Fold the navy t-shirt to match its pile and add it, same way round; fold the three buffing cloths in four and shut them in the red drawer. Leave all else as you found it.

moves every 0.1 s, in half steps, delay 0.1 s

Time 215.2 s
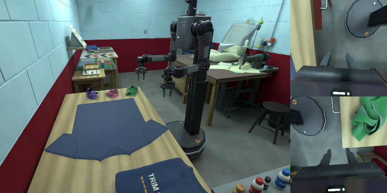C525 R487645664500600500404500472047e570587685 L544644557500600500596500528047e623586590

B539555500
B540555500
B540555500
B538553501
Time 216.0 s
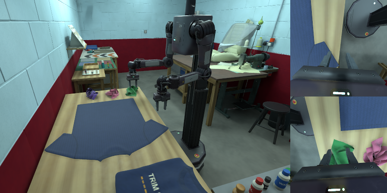C525 R469645609500600500404500472047e553587631 L527645502500600500596500528047e606586535

B523531500
B518525500
B513518500
B508511500
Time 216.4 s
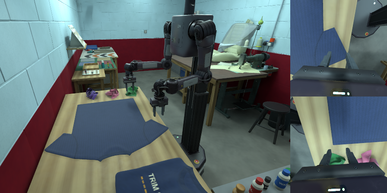C525 R464645592500600500404500472047e547587614 L521645484500600501596500528047e600586518

hold
hold
R502500504 B500500500
R502508501 L502506501
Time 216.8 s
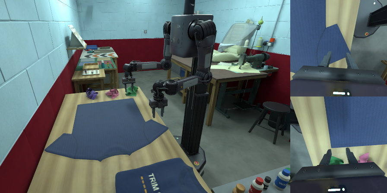C525 R463645589500600500404500472047e546587610 L520645482500600500596500528047e599586515

R499516497 L505518496
R499528497 L508532495
R501540498 L509542496
R503546499 L511544497
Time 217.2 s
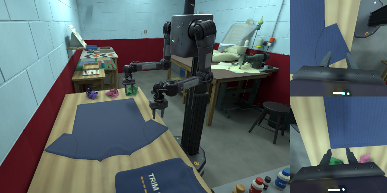C525 R463648588500600500404500471047e545587613 L521648481500600500596500528047e601586512

R503546499 L513544498
R502544501 L513544498
R502542501 L511544497
R500532500 L508534498
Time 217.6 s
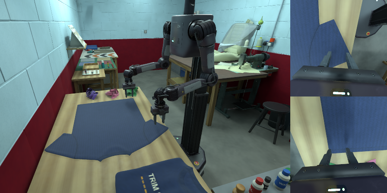C525 R463659588500600500404500472047e542586619 L523659481501600500596499528047e604585503

R500522500 L505520499
R502510501 L504508500499500502500
L503502502
R504498500500502500500
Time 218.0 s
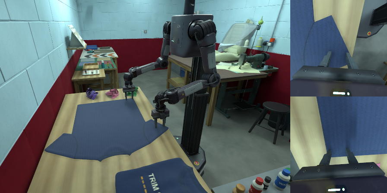C525 R462664588500600500404500472047e540586621 L524664480500600500596500528047e606584498

hold
hold
R500500500 L500500500
R500502500 L500504500
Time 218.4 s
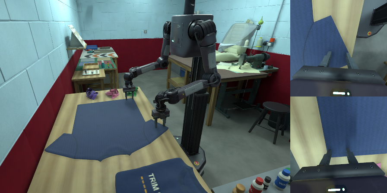C525 R463664588500600500404500472047e540586621 L524664480500600500596500528047e606584498

R502504501 L503506499
R502504501500500500497 L503506499
R502504501 L502506501500500500497
R502506501 L502508501500500500509
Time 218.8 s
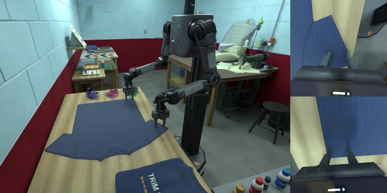C525 R463665588500600500404500472047e539586621 L524665480500600500596500528047e606584497

R502506501500500500496
R502504501500500500509 L502506501
hold
hold
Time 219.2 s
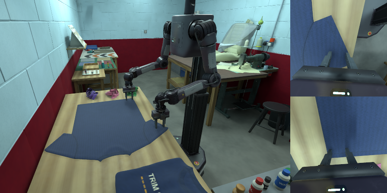C525 R462665588500600500404500472043e539585622 L524665480500600500596500528044e605584497

L504504500
hold
R503502502
hold
hold
